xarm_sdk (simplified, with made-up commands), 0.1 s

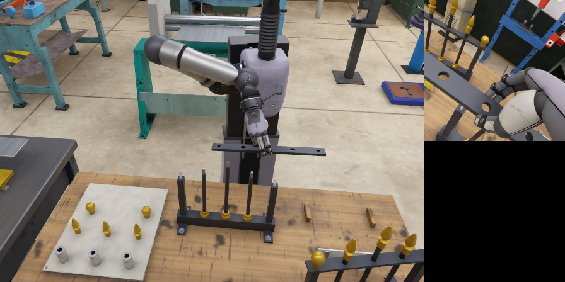R 440 -66 296, 12 33 -94, 98 -18 7, 24, tips 12 20 104, 19 57 105, 4 58 105, -8 36 47. Base. Camera 1177 -276 906, -79 6 -61, 7 100 0
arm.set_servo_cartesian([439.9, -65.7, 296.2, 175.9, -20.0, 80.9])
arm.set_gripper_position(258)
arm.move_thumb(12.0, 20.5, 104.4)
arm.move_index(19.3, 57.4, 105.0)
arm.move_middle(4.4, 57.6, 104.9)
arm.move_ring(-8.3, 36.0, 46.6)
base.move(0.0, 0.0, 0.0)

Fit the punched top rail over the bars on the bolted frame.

arm.set_servo_cartesian([448.9, -134.6, 307.7, 178.5, -18.4, 80.6])
arm.set_gripper_position(104)
arm.move_thumb(14.9, 44.8, 96.2)
arm.move_index(18.0, 44.5, 101.1)
arm.move_middle(4.3, 45.6, 100.2)
arm.move_ring(-8.3, 36.1, 46.5)
